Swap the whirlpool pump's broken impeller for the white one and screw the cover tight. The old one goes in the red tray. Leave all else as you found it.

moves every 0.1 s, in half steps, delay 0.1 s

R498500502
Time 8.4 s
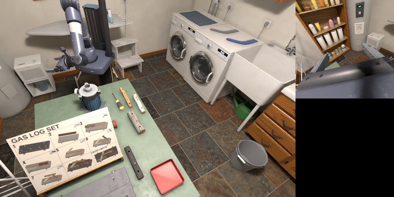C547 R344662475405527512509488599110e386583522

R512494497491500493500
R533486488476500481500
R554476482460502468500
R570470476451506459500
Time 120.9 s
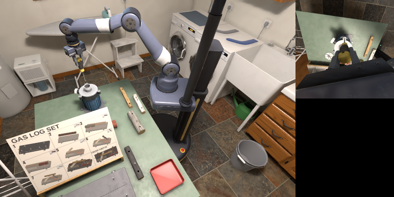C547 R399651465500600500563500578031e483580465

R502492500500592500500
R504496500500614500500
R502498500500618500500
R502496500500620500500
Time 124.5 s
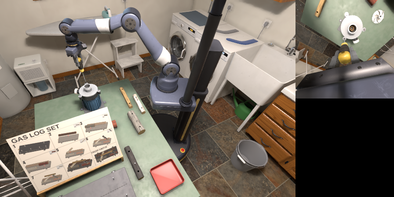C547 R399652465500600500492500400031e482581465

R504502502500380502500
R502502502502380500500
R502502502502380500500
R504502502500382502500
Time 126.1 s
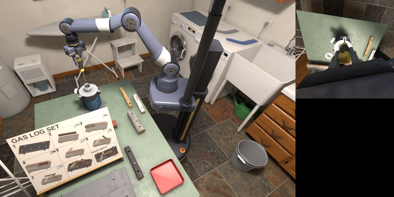C547 R399651465500600500563500578031e483580465

R502492500500592500500
R502496500500616500500
R502498500500620500500
R502498500500620500500
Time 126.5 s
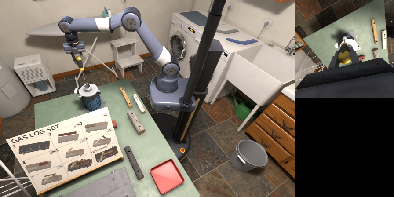C547 R399649465500600500598500522031e483580465

R502498500500620498500
R502498500500620498500
R502498500500620500500
R502498500500618500500
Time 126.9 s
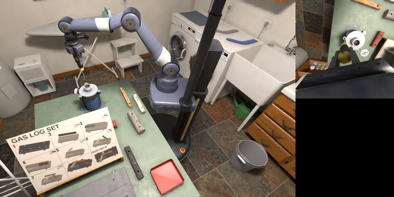C547 R399649465500600500578500437031e483580465

R502498500498618500500
R500498502500620500500
R502498502500620500500
R502498502500620500500
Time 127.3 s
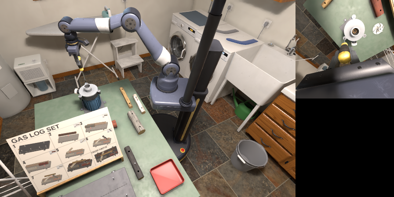C547 R399649465500600500500500400031e483580465

R502498502500620500500
R502498502498618500500
R502498502498620500500
R502496504500618500500
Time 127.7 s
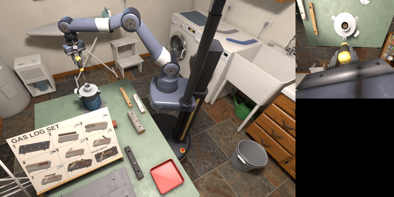C547 R399649465500600500422500438031e483580465

R502498504500618500500
R502498502500620500500
R504498502500620500500
R504498502500620500500
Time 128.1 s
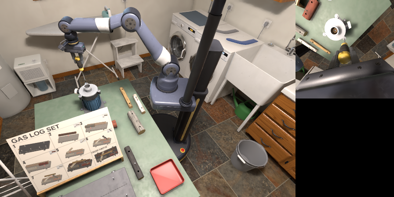C547 R399649465500600500402500521031e483580465

R504498502500612500500
R502508502500570500500
R502516502500518500500
R502512502500456500500
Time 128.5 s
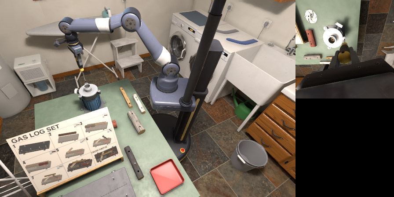C547 R399651465500600500434500576031e483580465

R502502502500406500500
R502502502500386500500
R502502500500380500500
R502502500500378500500
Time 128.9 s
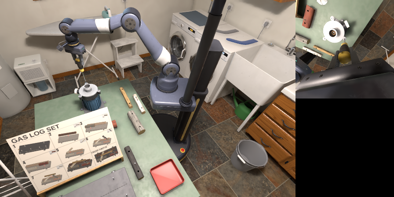C547 R399651465500600500402500519031e482581466

R502502500500380500500
R502502500500380500500
R502502500500380500500
R502502500500378500500
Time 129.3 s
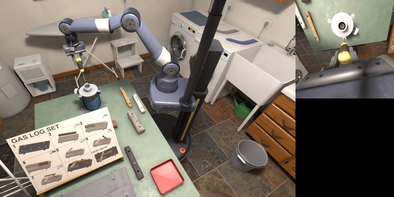C547 R399651465500600500423500436031e482581465

R504502500500378502500
R504502500500380502500
R502502502502380500500
R502502502502382500500
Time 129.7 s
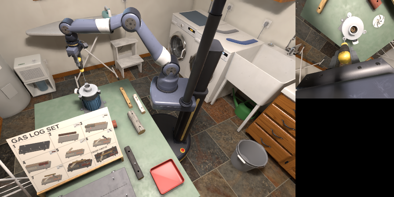C547 R399651465500600500503500400031e483580465

R504502502500380502500
R504502502500378502500
R504502502502380500500
R502502502502380500500
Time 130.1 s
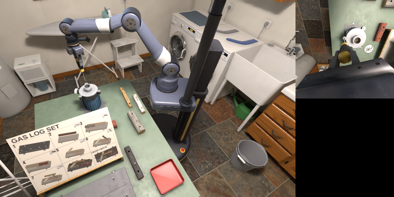C547 R399651465500600500579500438031e483580465

R502502502500378500500
R502502504500380502500
R504502504500378502500
R502502502500382502500
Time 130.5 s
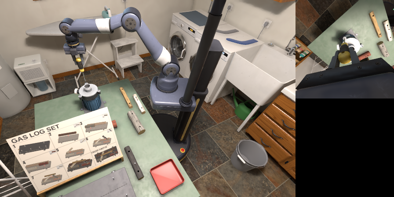C547 R399651465500600500597500523031e483580465

R502502502502382500500
R502502502502380500500
R502502504500386502500
R502502504500428500500
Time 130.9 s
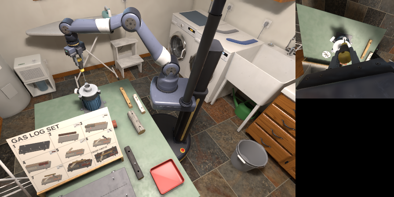C547 R399651465500600500544500590031e483580465

R502502502500474500500
hold
hold
R502494502500500500504
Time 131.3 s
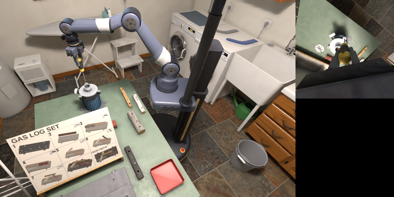C547 R399651465500600500525500597031e483580465

R504486502
R512476501502504502500
R524472499507508505500
R542480495511516509500
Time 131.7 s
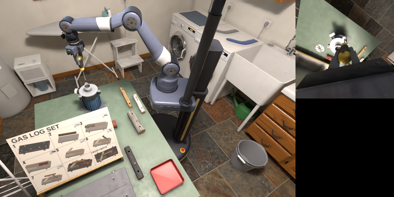C547 R401648465499600501527499596032e484579465

R560494493515526512500
R576518491520532516500
R588542492522536518500
R586562492520536520500
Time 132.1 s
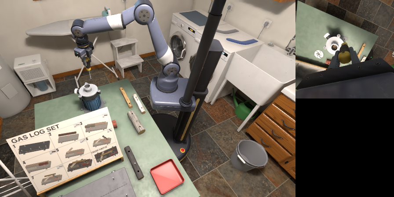C547 R414650464490598515546491588032e498569462

R582576493518534520500
R578586493516532520500
R572590494514530521500
R568592494512528521500
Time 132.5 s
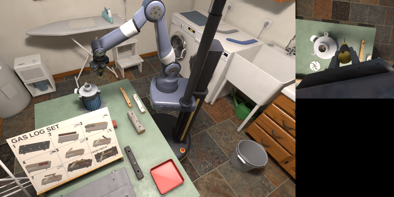C547 R431667462480593532568489573032e509564459

R566594495512526521500
R562590495510524519500
R556586498508522519500
R545580503508518515500
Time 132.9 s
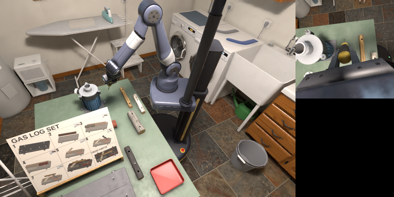C547 R445687461474586544581495559032e506566453

R531572505505514511500
R520558500499508506500
R515550494496504500500
R514544484494502497500
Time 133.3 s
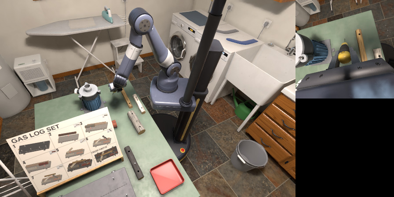C547 R451702461471583548586500552032e495574445

R517546474489500493504
R519548470485500492500
R519548472485500492500
R519550474485500492500
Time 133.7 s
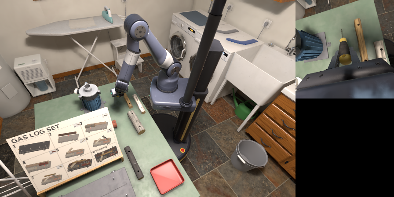C547 R454712455475587542586500551032e490579440

R515548476487502491500
R512546481487502493500
R510544485487500493500
R509540489489500495500
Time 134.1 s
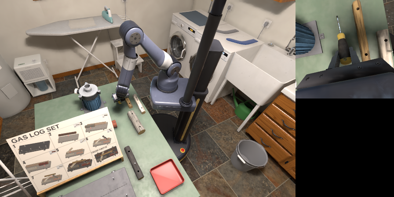C547 R457722450479591535586500551032e484585437

R507538493489500495500
R507534493491500495500
R506532495491500495500
R506528495491500495500
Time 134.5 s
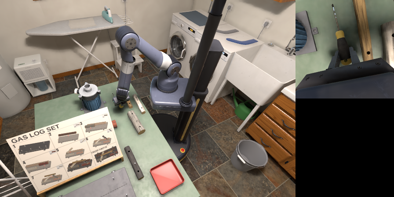C547 R458730448482594530586500551032e480591435

R504522498494500497521
R504512500496500498500
hold
hold
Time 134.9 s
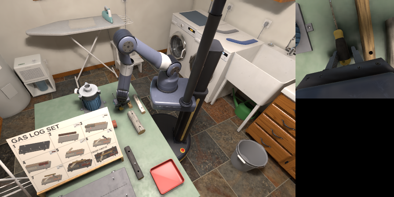C547 R459734447484595527586500551048e477594435

hold
hold
R502478498
R502454498
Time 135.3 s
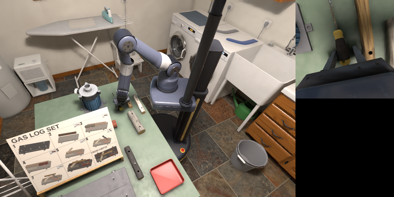C547 R459733447484595527586500551053e477594435

R496434496498496500500
R488424497498492500520
R474414499500486500500
R460406499500480500500
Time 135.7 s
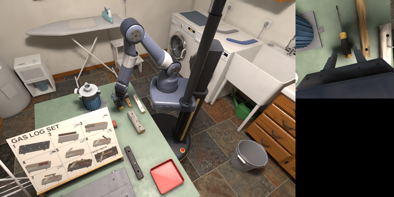C547 R457719446483595525584501555058e485583439

R441404499500472502500
R432406502500466502500
R424412503500462504500
R416414505500458504500
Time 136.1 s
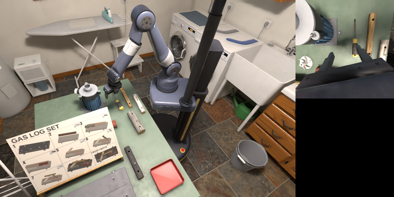C547 R444698446476595521570502571073e498572448

R408424508503454506500
R402432509505452507500
R401446511505452509500
R403460513505454509500
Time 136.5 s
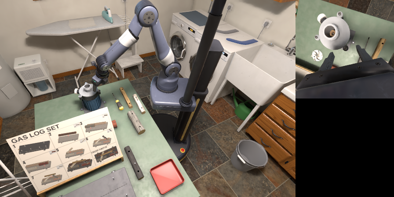C547 R423682447466593513542502591073e501568454

R413474514507458509500
R431484512507466507500
R462492506503480506500
hold
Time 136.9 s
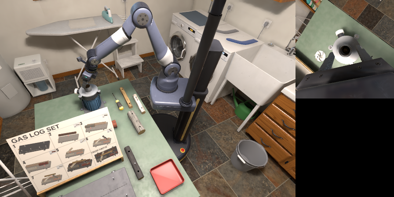C547 R406678449459591506515500599073e496571457

R502498502
hold
R502502502500500500493
R502516500
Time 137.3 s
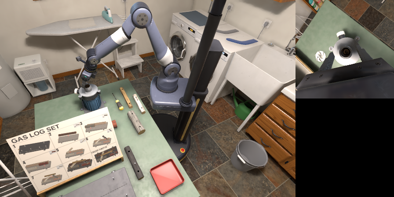C547 R406677449458591506514500599073e495572457

R502534500
R502544500
R502544500
R502536500
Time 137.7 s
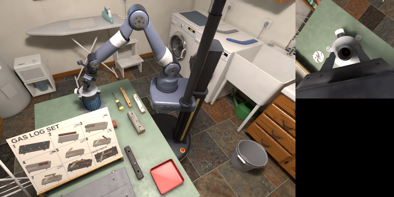C547 R406685449458591506514500599066e492574457

R502528502
R502514502
hold
hold
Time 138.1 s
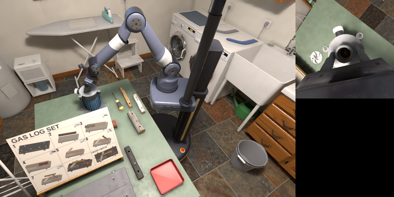C547 R406690449458591506514500599066e488576456

R502498502500500500460
R502498502500500500460
R502498500500500500460
R502498500500500500460
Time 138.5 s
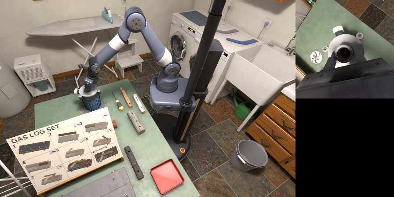C547 R406690449458591506514500599049e488576456

R502498502500500500490
R502498502500500500490
R502498502500500500490
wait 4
R500492502
R500484502
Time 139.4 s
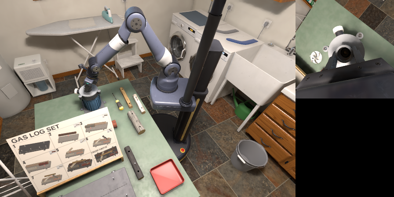C547 R406690449458591506514500599048e488576456

R502480502
R502482500
R502488500
hold
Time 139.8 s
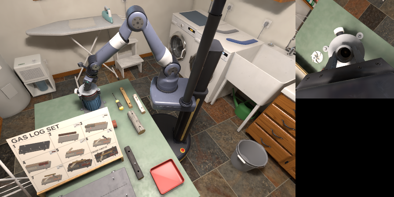C547 R406687449458591506514500599048e490575456

hold
hold
R506482495
R510468485
R520468464500502500500
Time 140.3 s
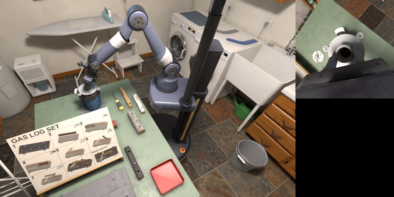C547 R406684448458591506514500599048e491574456

R530476442
R537492419500502500500
R539504403
R534516391500504500500
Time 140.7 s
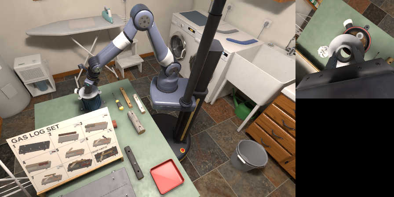C547 R413681434458591507515500599048e496572451

R522524393498504500500
R501536403498504500500
R477544422498504500500
R450552447500504500500
